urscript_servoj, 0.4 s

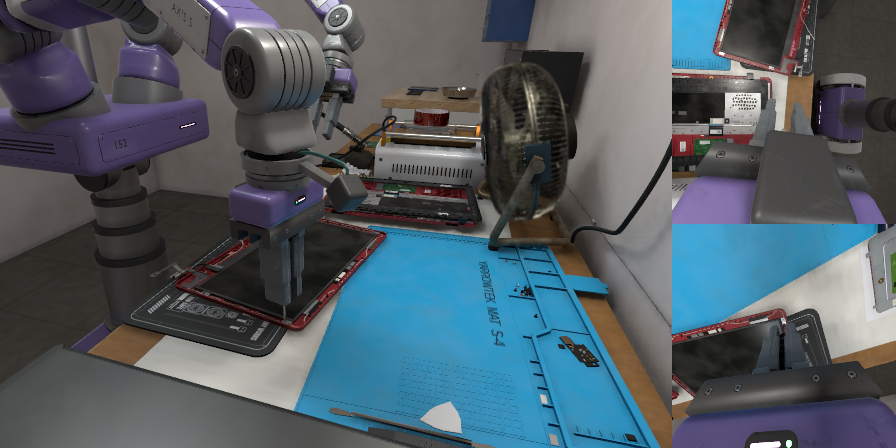R joints 8 73 -41 41 22 65 166, 595 -382 54, 0 0 -100, -24 -97 0, 10. L joints 16 51 29 91 -11 44 -84, 501 20 146, -5 -57 -82, -100 9 0, 24. Torso joints 204. Camera 754 -728 298, -25 88 -41, 96 28 2
servoj([0.1404, 1.2694, -0.7124, 0.7170, 0.3834, 1.1323, 2.8886]) # right
rq_move(228) # right
servoj([0.2879, 0.8985, 0.5059, 1.5931, -0.1910, 0.7690, -1.4603]) # left
rq_move(189) # left
set_torso([0.204])

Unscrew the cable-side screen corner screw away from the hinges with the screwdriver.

servoj([0.1629, 1.2645, -0.6408, 0.7191, 0.3112, 1.1103, 2.4804]) # right
rq_move(255) # right
servoj([0.2855, 0.9014, 0.5049, 1.5879, -0.1914, 0.7717, -1.4590]) # left
